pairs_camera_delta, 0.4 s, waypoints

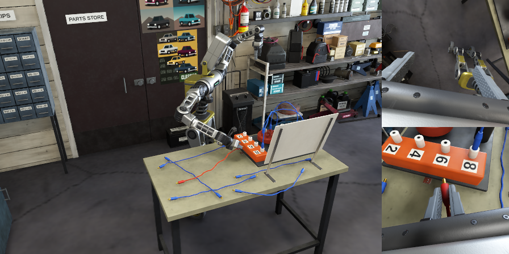R 315 130 2014, 65 32 69, 68 15 -71, 15. L 534 -568 2475, 4 89 45, -42 42 -80, 110. Base. Camera 1151, -4 -89 -45

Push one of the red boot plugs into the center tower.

R: position x=+0 y=-3 z=+1 rotation rx=-0.1 ry=-0.7 rz=-0.3 grip=-15 | L: position x=+0 y=+0 z=-1
